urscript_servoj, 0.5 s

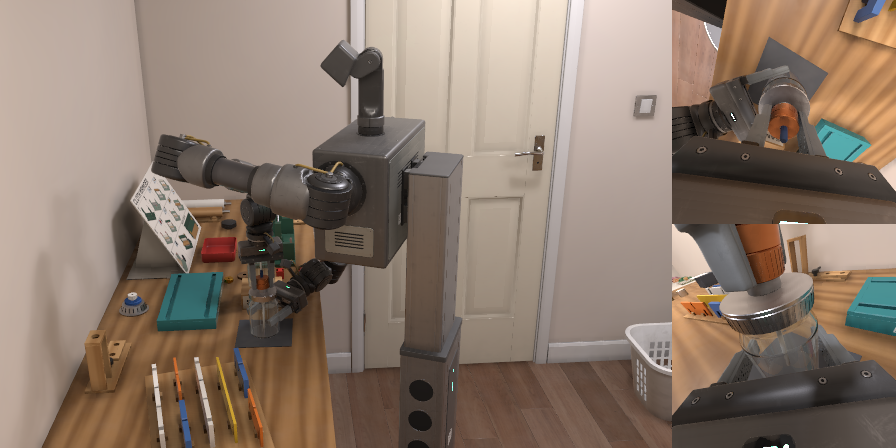R joints 36 28 -111 112 34 -17 -150, 336 59 57, 41 88 -24, 91 -42 0, 79. L joints 100 0 -113 129 -66 -6 -18, 333 52 150, 0 0 -100, 80 60 0, 35. Torso joints 847. Base. Camera -464 1656 1016, 32 -87 -37, -94 -34 -1
servoj([0.6305, 0.4874, -1.9405, 1.9503, 0.5879, -0.2957, -2.6145]) # right
rq_move(72) # right
servoj([1.7415, -0.0020, -1.9794, 2.2434, -1.1438, -0.1122, -0.3180]) # left
rq_move(175) # left
set_torso([0.847])
set_base([0.000, 0.000, 0.0000])

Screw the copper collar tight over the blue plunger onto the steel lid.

servoj([0.6294, 0.4848, -1.9407, 1.9452, 0.5878, -0.2921, -2.6132]) # right
rq_move(90) # right
servoj([1.7547, -0.0081, -2.0025, 2.2420, -1.1150, -0.1147, -1.4308]) # left
rq_move(192) # left
set_torso([0.848])
set_base([0.000, 0.000, -0.0005])
